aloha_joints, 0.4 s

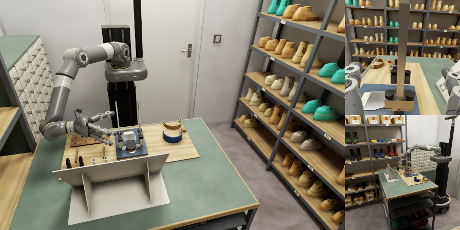R joints 40 75 13 61 5 135 -97, 640 -98 204, 1 100 -2, 100 -1 0, 152, tips 0 -91 177, 30 125 157, 0 89 178, -30 125 157. Torso joints 863. Base. Camera 1594 -71 858, -80 25 -55, 27 96 4
[0.692, 1.303, 0.221, 1.064, 0.087, 2.355, -1.694, 1.00, 0.000, -0.091, 0.177, 0.030, 0.125, 0.157, 0.000, 0.089, 0.178, -0.030, 0.125, 0.157, 0.863, 0.000, 0.000, 0.000]

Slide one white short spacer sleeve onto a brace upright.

[0.678, 1.098, 0.037, 1.293, 0.358, 2.138, -1.621, 0.82, 0.000, -0.074, 0.176, 0.030, 0.125, 0.157, 0.000, 0.070, 0.178, -0.030, 0.125, 0.157, 0.863, 0.000, 0.000, 0.000]
